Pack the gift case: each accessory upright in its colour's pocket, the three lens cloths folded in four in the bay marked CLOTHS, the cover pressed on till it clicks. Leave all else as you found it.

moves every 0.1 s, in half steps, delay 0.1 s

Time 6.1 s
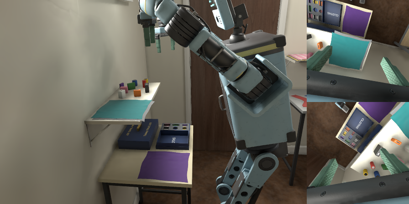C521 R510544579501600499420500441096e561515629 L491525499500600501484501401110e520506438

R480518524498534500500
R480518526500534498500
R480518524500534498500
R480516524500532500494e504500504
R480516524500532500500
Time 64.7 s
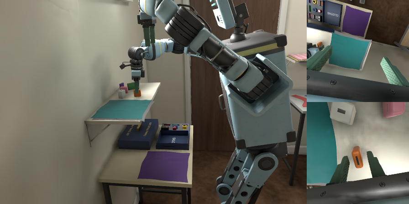C521 R465596560491600500500500600041e531539607 L491525499500600501484501401110e520506438

hold
R500500500500500500497
hold
R500500500500500500497
hold
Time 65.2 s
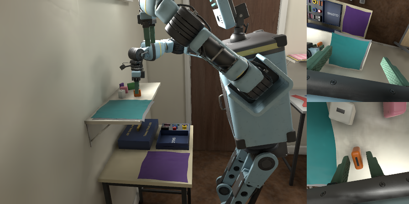C521 R465596560491600500500500600035e531539607 L491525499500600501484501401110e520506438

R500500500500500500497
hold
R500500500500500500497
hold
R500500500500500500497
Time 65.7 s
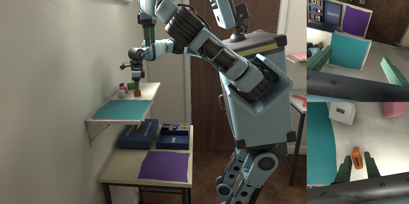C521 R465596560491600500500500600029e531539607 L491525499500600501484501401110e520506438

hold
R500500500500500500497
hold
R500500498500500500497
hold
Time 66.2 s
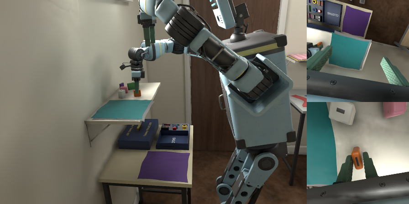C521 R465596560491600500500500600020e531539607 L491525499500600501484500401110e520506438

R500500500500500500497
hold
R500500500500500500497
hold
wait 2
R500492500
